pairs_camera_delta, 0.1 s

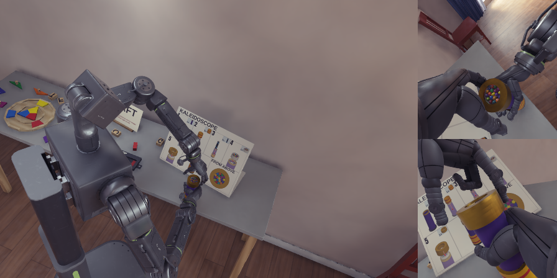R -91 205 1562, -45 -49 75, 89 -25 38, 8, tips 16 20 102, 16 44 102, 4 38 101, -10 43 101, -21 54 92. L -69 176 1503, -39 58 72, -86 -51 -6, 76, tips 13 5 104, 20 -84 105, 6 -83 105, -8 -34 56, -18 -33 50. Base. Camera 2128, 14 -68 -72

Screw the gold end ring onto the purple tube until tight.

R: position x=+0 y=+2 z=+2 rotation rx=+0.4 ry=-0.5 rz=+0.4 grip=-8 thumb thumb_x=-1 thumb_y=+20 thumb_z=-5 index index_x=+0 index_y=-11 index_z=-4 middle middle_x=+0 middle_y=+0 middle_z=+0 ring ring_x=+0 ring_y=-3 ring_z=-1 little little_x=+0 little_y=-1 little_z=+0 | L: position x=+1 y=+2 z=-1 rotation rx=+0.0 ry=+0.0 rz=+0.0 grip=+1 thumb thumb_x=+0 thumb_y=-1 thumb_z=+0 index index_x=+0 index_y=+0 index_z=+0 middle middle_x=+0 middle_y=+0 middle_z=+0 ring ring_x=+0 ring_y=+0 ring_z=+0 little little_x=+0 little_y=+0 little_z=+0 | base forward=+0 left=+0 turn_left=+0.0
